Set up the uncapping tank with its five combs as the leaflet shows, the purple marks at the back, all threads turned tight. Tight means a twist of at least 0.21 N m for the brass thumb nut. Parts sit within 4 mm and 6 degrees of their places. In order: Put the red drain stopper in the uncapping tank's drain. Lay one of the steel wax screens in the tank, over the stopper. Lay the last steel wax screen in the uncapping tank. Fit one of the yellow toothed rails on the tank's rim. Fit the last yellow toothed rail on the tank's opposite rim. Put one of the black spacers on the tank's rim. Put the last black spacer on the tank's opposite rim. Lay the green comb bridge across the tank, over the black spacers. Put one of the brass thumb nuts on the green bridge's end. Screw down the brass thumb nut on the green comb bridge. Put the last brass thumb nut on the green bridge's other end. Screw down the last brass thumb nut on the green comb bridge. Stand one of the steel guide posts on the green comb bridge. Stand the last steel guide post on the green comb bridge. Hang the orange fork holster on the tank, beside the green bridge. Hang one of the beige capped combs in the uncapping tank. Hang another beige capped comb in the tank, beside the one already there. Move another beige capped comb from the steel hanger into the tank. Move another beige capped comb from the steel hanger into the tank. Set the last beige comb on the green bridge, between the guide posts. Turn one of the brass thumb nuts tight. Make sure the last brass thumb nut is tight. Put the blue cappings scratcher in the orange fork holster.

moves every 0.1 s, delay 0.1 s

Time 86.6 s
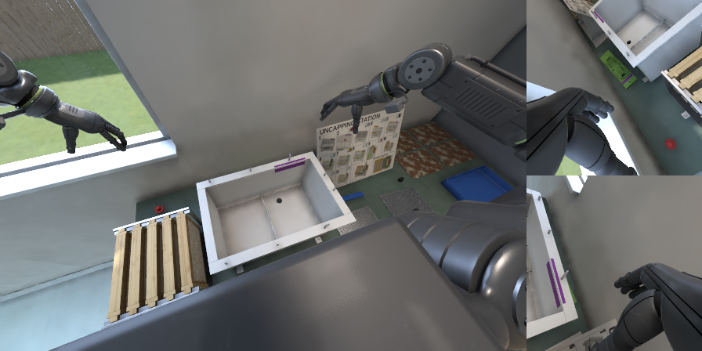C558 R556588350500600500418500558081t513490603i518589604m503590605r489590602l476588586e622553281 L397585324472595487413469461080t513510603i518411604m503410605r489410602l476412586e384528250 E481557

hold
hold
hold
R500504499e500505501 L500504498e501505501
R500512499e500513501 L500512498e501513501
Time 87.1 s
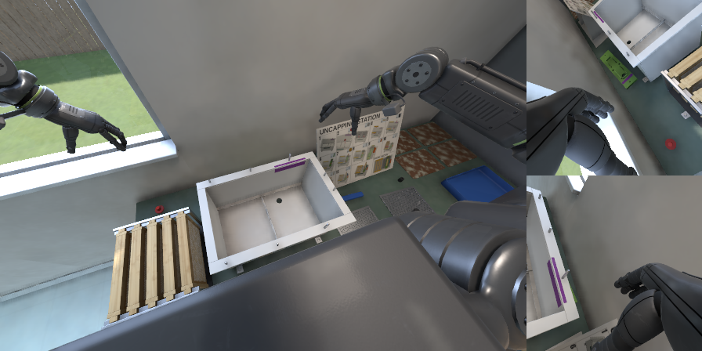C558 R556588350500600500418500558081t513490603i518589604m503590605r489590602l476588586e622553281 L397585324472595487413469461080t513510603i518411604m503410605r489410602l476412586e384528250 E481557

R500521499e499522501 L500521499e501522501
R500527499e500526501 L500528499e500528502
R500531499e500527501 L499531499e500530502
R500530499e500527501 L499531499e500529501
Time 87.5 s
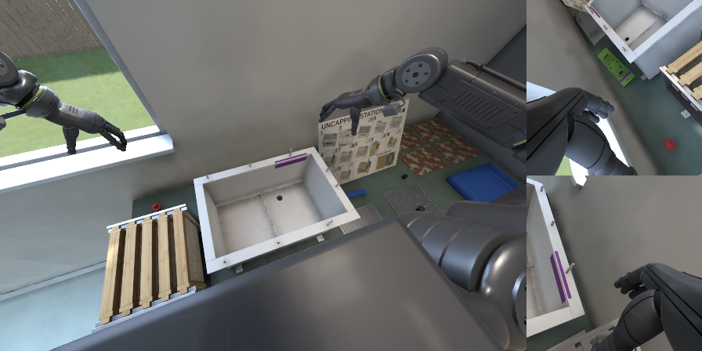C558 R556589350500600500418500558081t513490603i518589604m503590605r489590602l476588586e622553281 L397586324472595487413469461080t513510603i518411604m503410605r489410602l476412586e384528250 E481557

R500526498e500526501 L500526499e500527501
R500517498e499523502 L500518498e501522501
hold
hold
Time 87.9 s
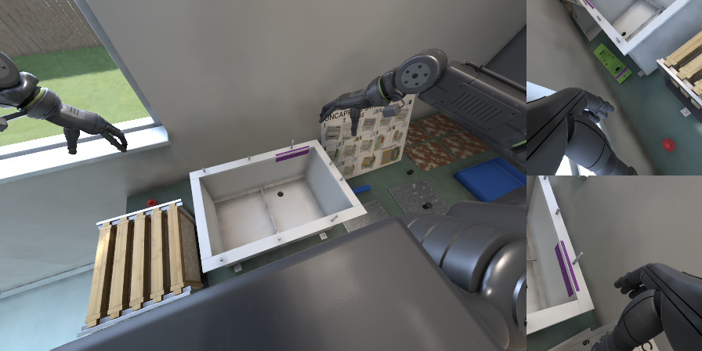C558 R556588350500600500418500558081t513490603i518589604m503590605r489590602l476588586e622553281 L397585324472595487413469461080t513510603i518411604m503410605r489410602l476412586e384527249 E481557

L500499499
hold
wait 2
R500500499 Lm500502500
Li498500500m500517498r500511501l500503502
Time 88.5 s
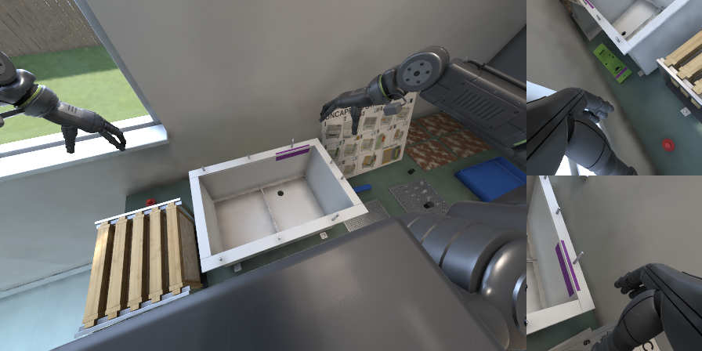C558 R556587350500600500418500558081t513490603i518589604m503590605r489590602l476588586e622553281 L397585324472595487413469461080t513510603i518411604m503411605r489410602l476412586e384527250 E481557

Li496500500m500540486r500539494l501520506
Li496500500m501547466r501551474l505547495
Li497500500m502533462r502540458l506551470
Lm501513473r502518462l504531461
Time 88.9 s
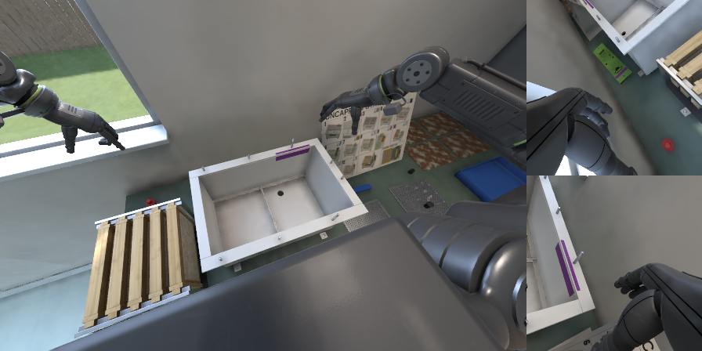C558 R556588350500600500418500558081t513490603i518589604m503590605r489590602l476588586e622553281 L397585324472595487413469461061t513510603i514411604m504461574r491463577l481460580e384527250 E481557

Lr500503479l501507471
Lm500500496r501500493l500500490
Lt500499500i500501500r500500497l500499496
L500506498501501499500t500494501i500506501
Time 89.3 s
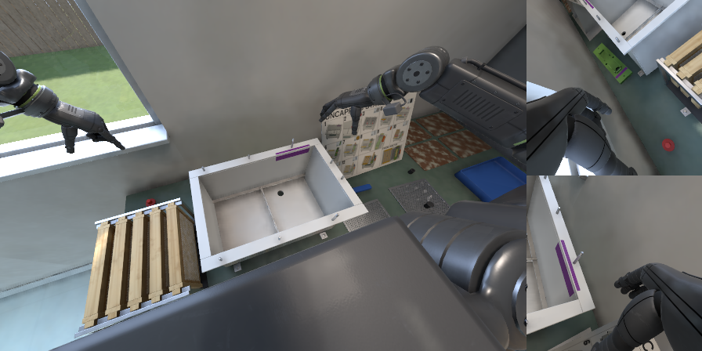C558 R556588350500600500418500558081t513490603i518589604m503590605r489590602l476588586e622553281 L397585324472595487413469461060t513510603i513412604m505463563r492466556l482468552e384527250 E481557

L499515497503503498500t500488501i500511501
L496529496505507496500t500485501i500515501
L494542495507510494500t500487500i500514500
L493553493508513493500t500488500i500513500e491529494
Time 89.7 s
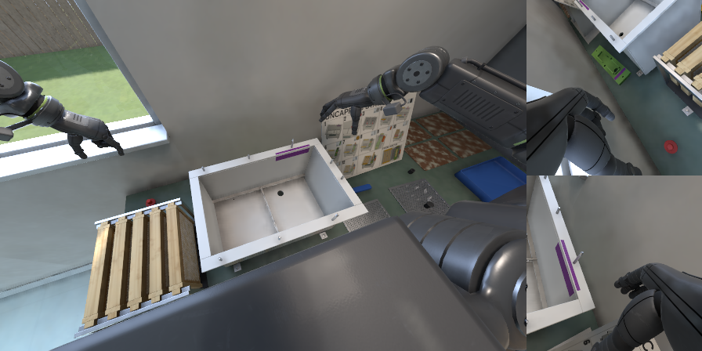C558 R556588350500600500418500558081t513490603i518589604m503590605r489590602l476588586e622553281 L396594323475597494409474466037t513495605i513428605m505463563r491466555l482467551e382533248 E481557

L493559493509514492500t500487500i500512500e492533494
L493561493510514492500t500490499m500500499l501500499e494534495
L493562493511514492500t500502500i499500500m501500500e496536498
L492562492511514492500t499500500i500501500
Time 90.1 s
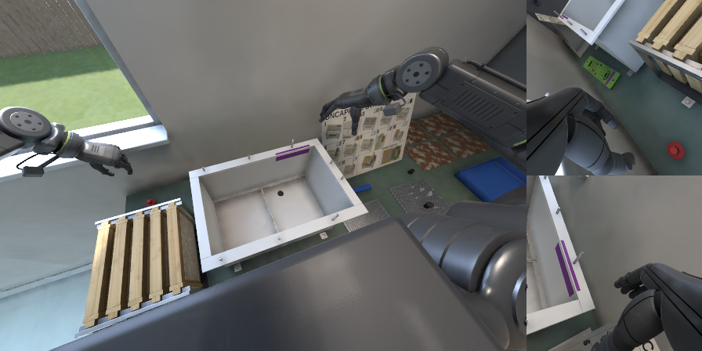C558 R556588350500600500418500558081t513490603i518589604m503590605r489590602l476588586e622553281 L394616322485598509403487480021t513484604i513438605m505463562r491466555l482467550e379545246 E481557

L492561493510514492500t501493499i501510498
L493560493510514493500t502473492i504527491m500500498r500500498l500500498
L494557494509513493500t500499500i500499500m499500500r500500501l500501500
L495547495507510495500t499506502r500500501l500500501
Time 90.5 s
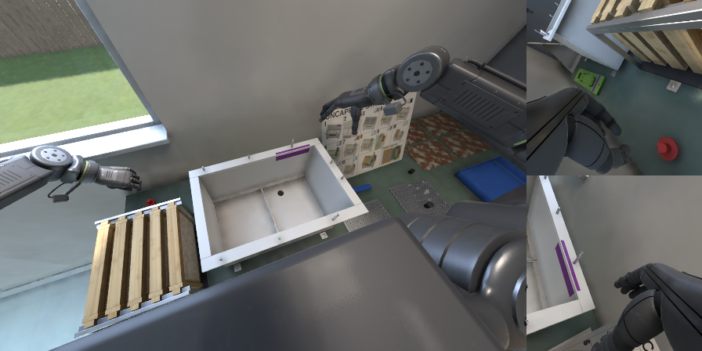C558 R556587350500600500418500558081t513490603i518589604m503590605r489590602l476588586e622553281 L392637320497598522400498496000t514470601i515454601m505463561r492466554l482467549e381560248 E481557

L497535497i497485504m500500501r500500501l500500501
L499520498502502500500
hold
hold
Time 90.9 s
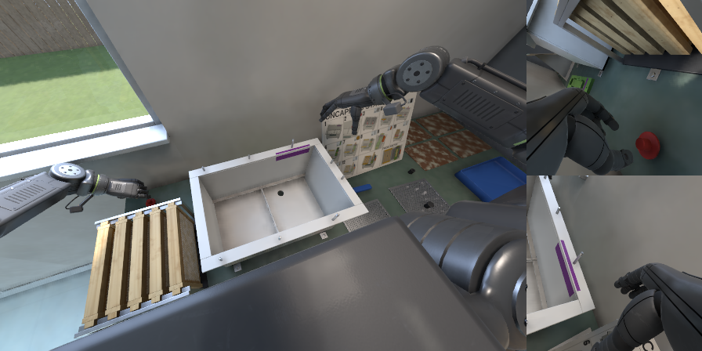C558 R556587350500600500418500558081t513490603i518589604m503590605r489590602l476588586e622553281 L391647320501597525400500501017t512482605i513439605m505463562r492466556l482467550e383567250 E481557

L500500499501500500500
hold
hold
L500505499
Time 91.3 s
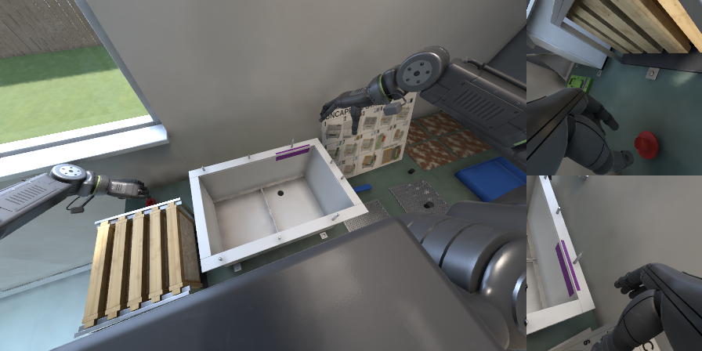C558 R556587350500600500418500558081t513490603i518589604m503590605r489590602l476588586e622553281 L391647320501597526400500501018t512482605i513439605m505463562r492466556l482467550e383567250 E481557

L500511499
L500517500
L500519500
L499519500
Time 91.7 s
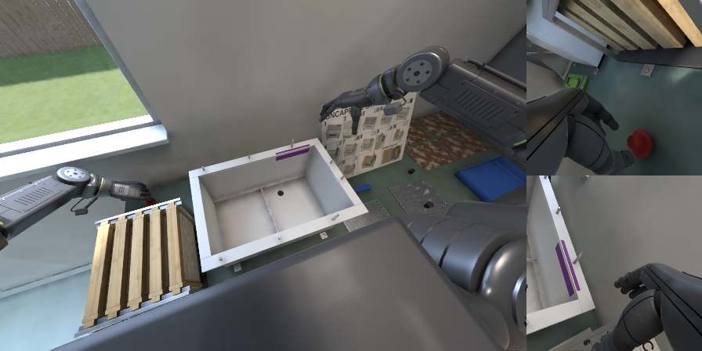C558 R556587350500600500418500558081t513490603i518589604m503590605r489590602l476588586e622553281 L391652320501597526400501501018t512482605i513439605m505463562r492466556l482467550e385571252 E481557

L500516499
L500510499
hold
L500500499
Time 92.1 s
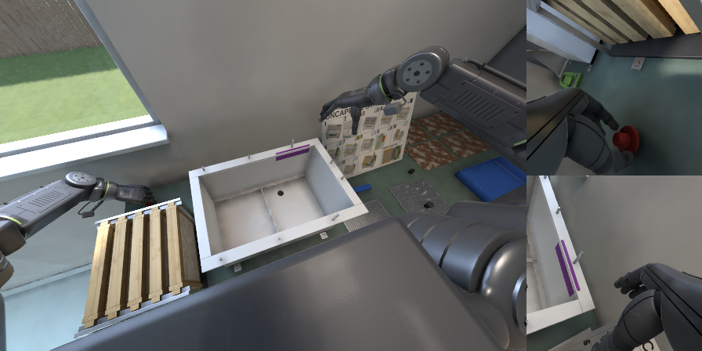C558 R556587350500600500418500558081t513490603i518589604m503590605r489590602l476588586e622553281 L391657320501597526400501501018t512482605i513439605m505463562r492466556l482467550e387574253 E481557

hold
Lt500494500i500505500
hold
Lt500494500i500505500
Lt500495500i500505500
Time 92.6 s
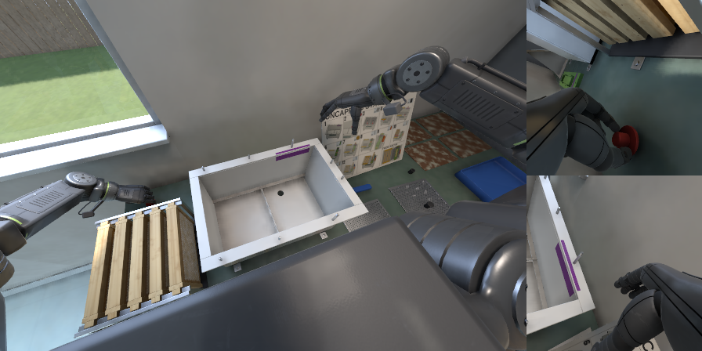C558 R556587350500600500418500558081t513490603i518589604m503590605r489590602l476588586e622553281 L391657320501597526400500501010t512476605i513444605m505463562r492466556l482467550e387574253 E481557

Lt500495500i500505500
Lt500495500i500505500
Lt500494500i501505500
Lt501495498i501505498
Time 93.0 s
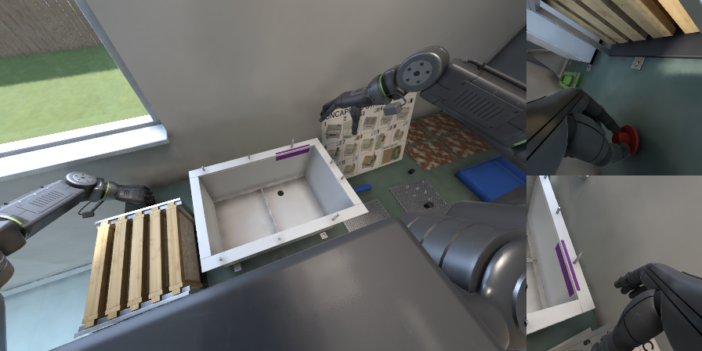C558 R556587350500600500418500558081t513490603i518589604m503590605r489590602l476588586e622553281 L390657320501597526400500501004t512472605i513448606m505463562r492466556l482467550e387574253 E481557

Lt501490496i502510496m500500498r500500498l500500498
Lt501486495i502514495m500500497l501500498
L500496499t501486495r500500497
L500490499m500500497l501500498
L500484499r500500498
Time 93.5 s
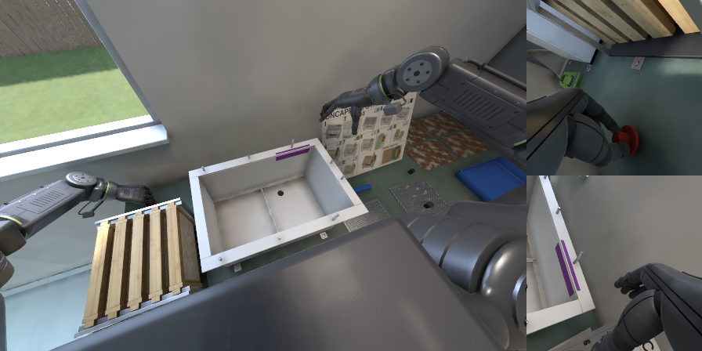C558 R556587350500600500418500558081t513490603i518589604m503590605r489590602l476588586e622553281 L390656320501597526400500501003t513472604i513449605m505463559r492466553l482467548e386573253 E481557

L500482499m500500497r500500498l500500498
L500486499
L500492499m500500497r500500498l500500498
L500496499
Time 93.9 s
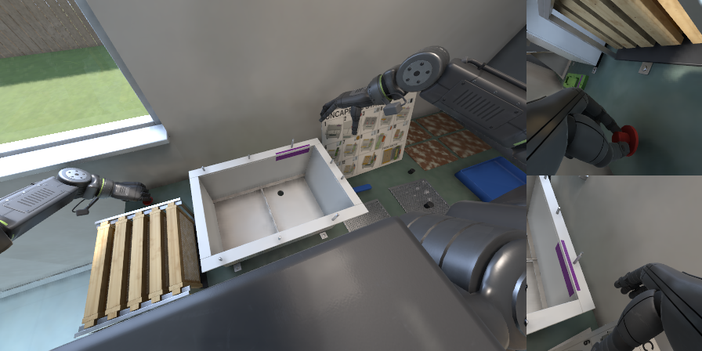C558 R556587350500600500418500558081t513490603i518589604m503590605r489590602l476588586e622553281 L391651320501597526400500501003t513471604i513448605m506463556r492466551l482467546e384570251 E481557

Lm500500498r500500498l500499498
hold
Lm500499498r500499498
L503496498
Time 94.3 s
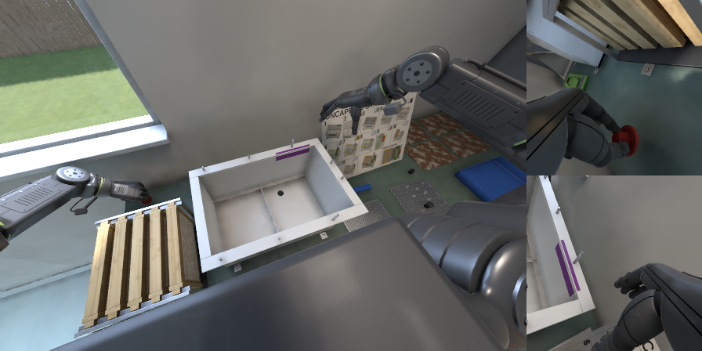C558 R556587350500600500418500558081t513490603i518589604m503590605r489590602l476588586e622553281 L390650320501597526400500501003t513471604i513448605m506463554r492466549l482466544e384570251 E481557

L508488497
L515477495500499500500
L523464492500498500500
L530455489500497500500
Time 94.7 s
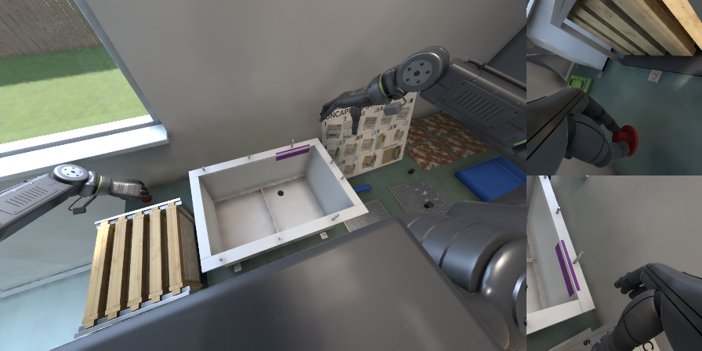C558 R556587350500600500418500558081t513490603i518589604m503590605r489590602l476588586e622553281 L395643319500597526400500500003t513471604i513448605m506462553r492466548l482466544e381565246 E481557

L534449488500497499500
L535447488500497499500e490472479
L535446489500497499500e492473480
L535446489500497499500e494475483
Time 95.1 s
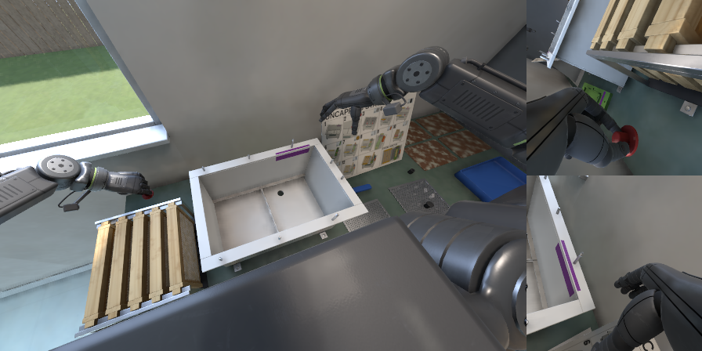C558 R556588350500600500418500558081t513490603i518589604m503590605r489590602l476588586e622553281 L407625315499596526400500496003t513471604i513448605m506462553r492466548l482466544e377555237 E481557

L535447488500497499500e495479485
L535446488500497499500e497480486
L536446488499497499500e498481489
L539449489499496499500e500482496
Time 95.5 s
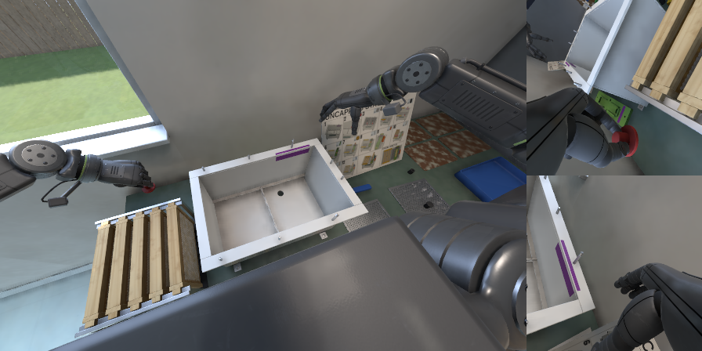C558 R556588350500600500418500558081t513490603i518589604m503590605r489590602l476588586e622553281 L420606311498596527400500492003t513471604i513448605m506462553r492466548l482466544e375548232 E481557

L543453490500496498500e501483500
L549463493500496498500e504481511
L556475497500497499500e506483522
L561487500500497499500e510483533
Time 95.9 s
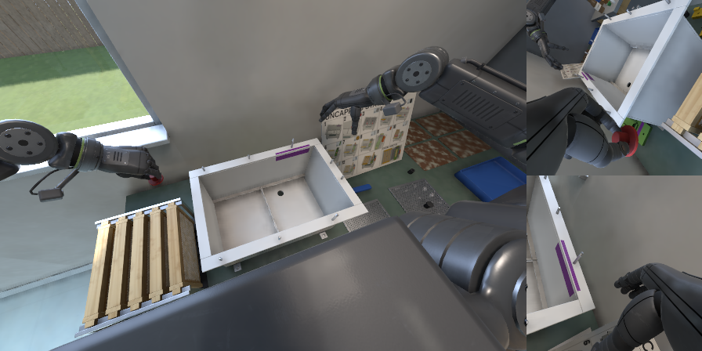C557 R556588350500600500418500558081t513490603i518589604m503590605r489590602l476588586e622553281 L437592309498596526401501487003t513471604i513448605m506462553r492466548l482466544e376541235 E481557

L564494502500497499500
L565498503500497499500
L565499503500497499500
L565502503501497499500e530479551
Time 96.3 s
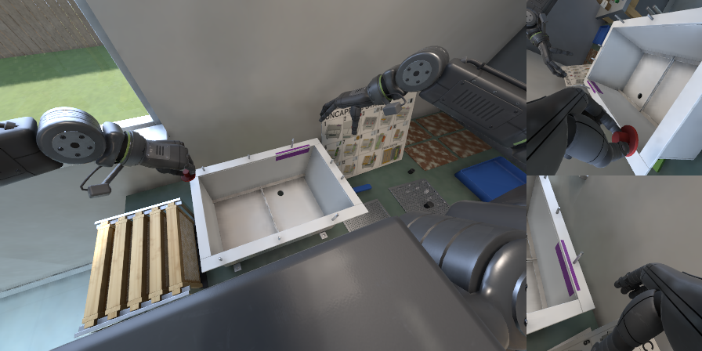C558 R556588350500600500418500558081t513490603i518589604m503590605r489590602l476588586e622553281 L460590310496597525401501483003t513471604i513448605m506462553r492466548l482466544e382534250 E481557

L564505504501497498500e537481552
L561514507501497498500
L556525510501496499500
L550536513501496499500
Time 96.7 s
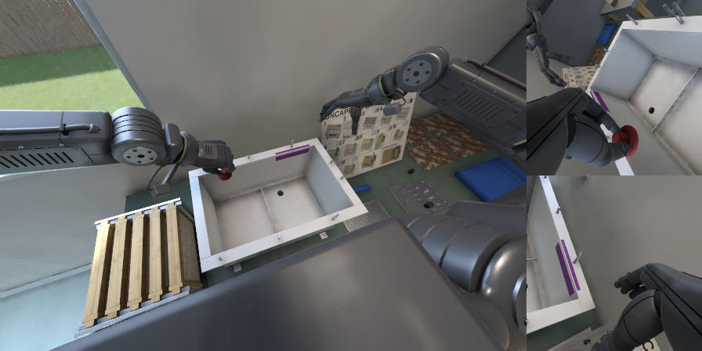C558 R556588350500600500418500558081t513490603i518589604m503590605r489590602l476588586e622553281 L481595313496597526402502479003t513471604i513448605m506462553r492466548l482466544e396530269 E481557

L544543515501496499500
L539547516501497499500
L537550516501497499500
L537551516501497499500
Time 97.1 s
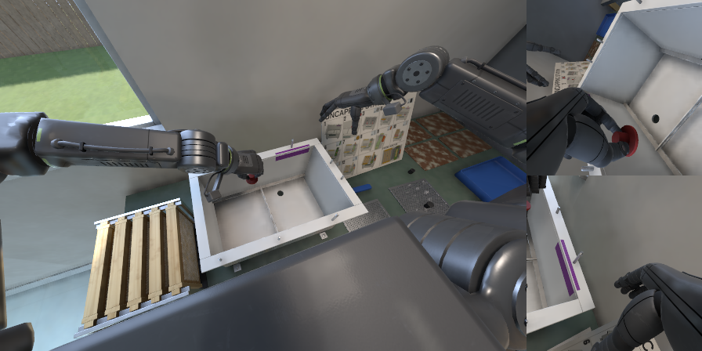C558 R556588350500600500418500558081t513490603i518589604m503590605r489590602l476588586e622553281 L497611319496597525403502475003t513471604i513448605m506462553r492466548l482466544e409542283 E481557

L537551516501496499500
L537550516501496499500
L536550516501496499500t502488496r500499499l500499499
L534549515501497500500e540542508
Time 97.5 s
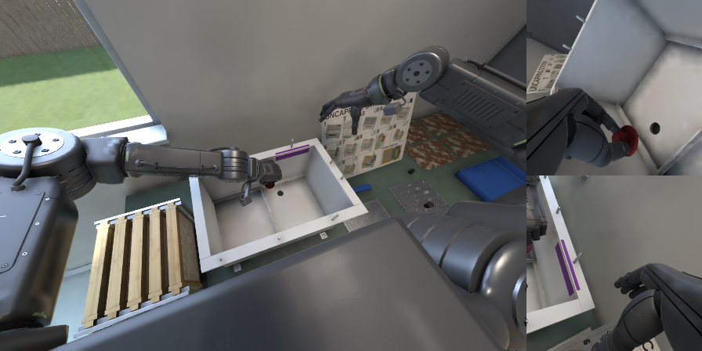C558 R556588350500600500418500558081t513490603i518589604m503590605r489590602l476588586e622553281 L510629325495597525405503470003t513471604i513448605m506462553r492465548l482466543e422560290 E481557

L530547514501497500500e538538504
L522540510e531531501
L512532505e520525498
L504522501e510517497
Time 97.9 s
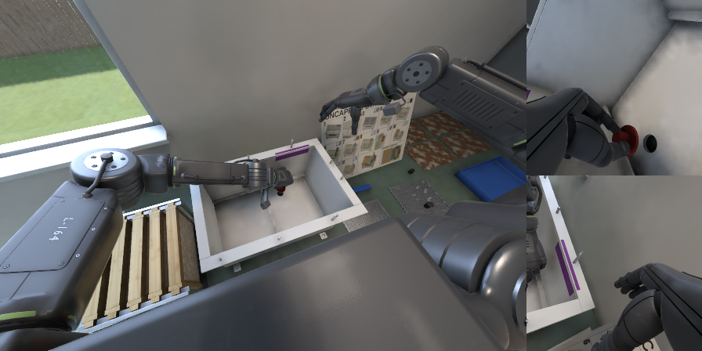C558 R555588350500600500418500558081t513490603i518589604m503590605r489590602l476588586e622553281 L519644329495597525405503468003t513471604i513448605m506462553r492465547l482465543e433571291 E481557

L499512500e504510498
Le502504499
hold
hold
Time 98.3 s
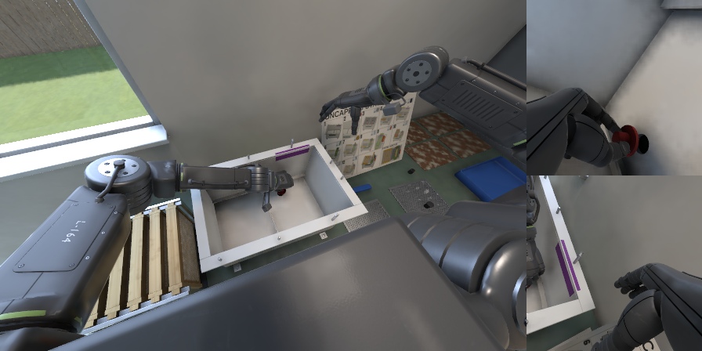C558 R555588350500600500418500558081t513490603i518589604m503590605r489590602l476588586e622553281 L519647329495597526405503468003t513471604i513448605m506462553r492465547l482465543e434574290 E481557

hold
L499499499501499500500
L498499498501499499500
L498500498501499499500
L498503498
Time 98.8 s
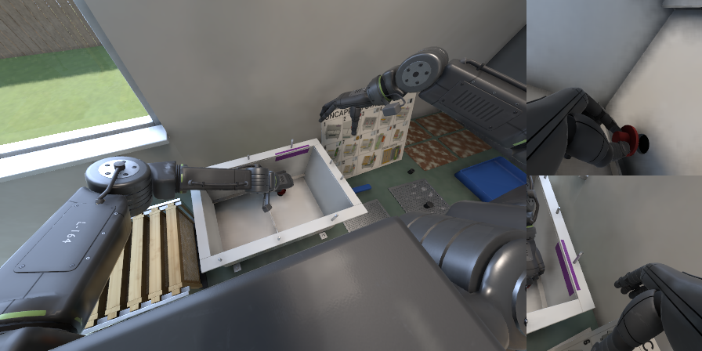C558 R555588350500600500418500558081t513490603i518589604m503590605r489590602l476588586e622553281 L518647329495596526406504467003t513471604i513448605m506462553r492465547l482465543e434575289 E481557

L499505499
L499505499
L499505499
L499505499
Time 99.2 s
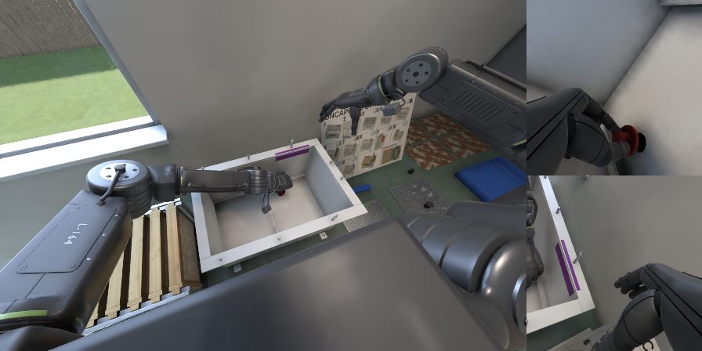C558 R555588350500600500418500558081t513490603i518589604m503590605r489590602l476588586e622553281 L518649329495596526406504467003t513471604i513448605m506462553r492465547l482465543e434576289 E481557

L499505499
L500505498t500488496i502514495r499499500
L500505498
L500505499
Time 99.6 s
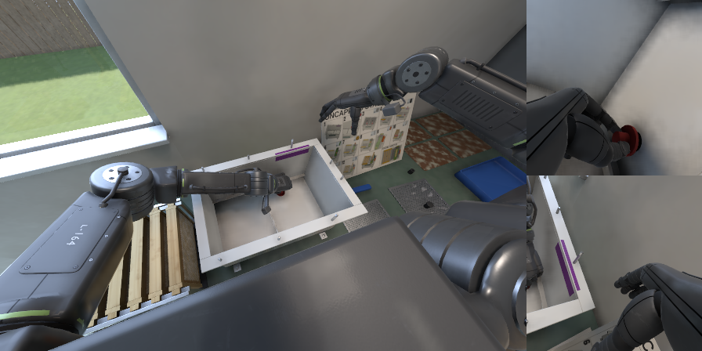C558 R555588350500600500418500558081t513490603i518589604m503590605r489590602l476588586e622553281 L518651329495596526406504467003t513471604i513449605m506462553r491464547l482465543e434578289 E481557

L499505499
L499505499
hold
L500502499
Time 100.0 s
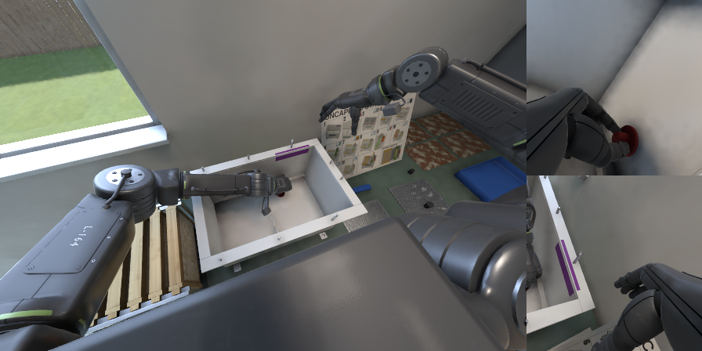C558 R555588350500600500418500558081t513490603i518589604m503590605r489590602l476588586e622553281 L518653329495596526406504467003t513471604i513449605m506462553r491464547l482465543e435579288 E481557

hold
hold
Lt502484495i503517493
L499504499t504474488i506527486m500501501r500500501l500500501
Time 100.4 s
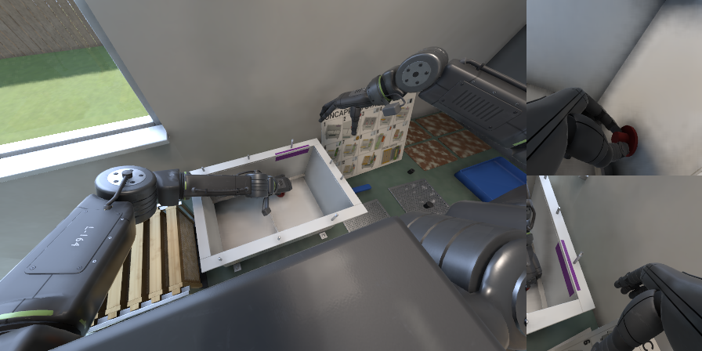C558 R555588350500600500418500558081t513490603i518589604m503590605r489590602l476588586e622553281 L518653329495596527406505467003t512471604i513449605m506462553r491464547l482465543e435579288 E481557

L499506499t505467482i507533480
L499508499r501500500
L499509499t506467482m500499499r500500499
L499509500l500500499
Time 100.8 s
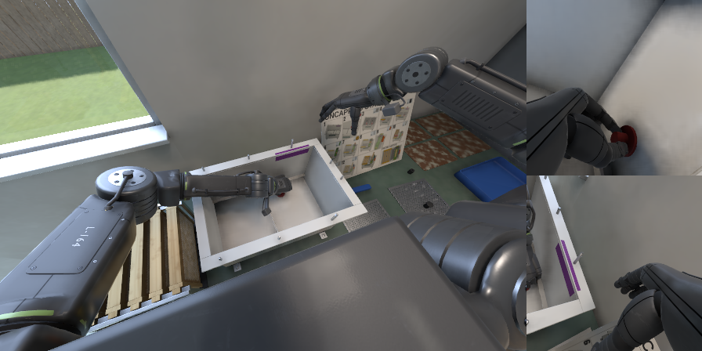C557 R556588350500600500418500558081t513490603i518589604m503590605r489590602l476588586e622553282 L519654330495596527406505467001t511470604i513449605m506463554r492464548l481465543e435580289 E481557

L499510500
hold
hold
hold
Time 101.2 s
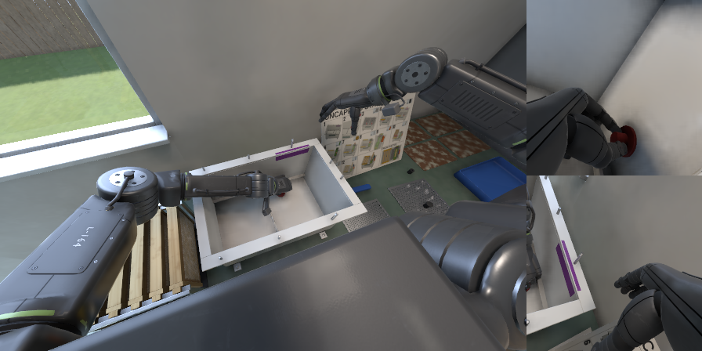C557 R556588351500600500418500558081t513490603i518589604m503590605r489590602l476588586e622553282 L519654330496596527406505467002t510470604i513450605m506462552r491464547l481465543e435580289 E481557

L498511500
L498512500
L498513500
L498513500
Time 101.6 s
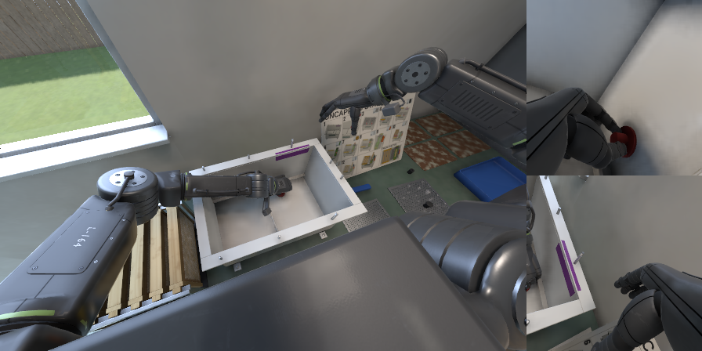C557 R556588351500600500418500558081t513490603i518589604m503590605r489590602l476588586e622553282 L519654330496596527406505467002t509471604i513450605m506462552r491464547l481465543e436580289 E481557

hold
hold
hold
R500501500 L498506500
